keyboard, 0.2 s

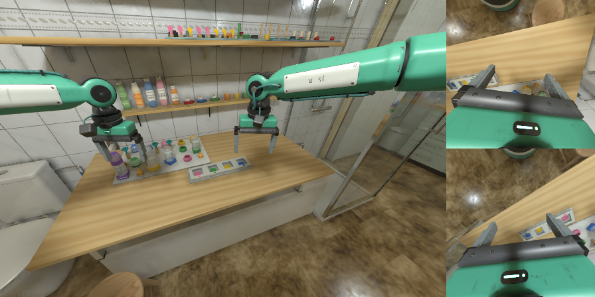R 107 292 436, 0 100 0, -100 0 3, 110. L -322 296 394, 0 100 0, -100 0 3, 110. Base. Camera 1459, 0 55 83, 100 0 0

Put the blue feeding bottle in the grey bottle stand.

R> d1 L> d1 B 15 -26 0.0
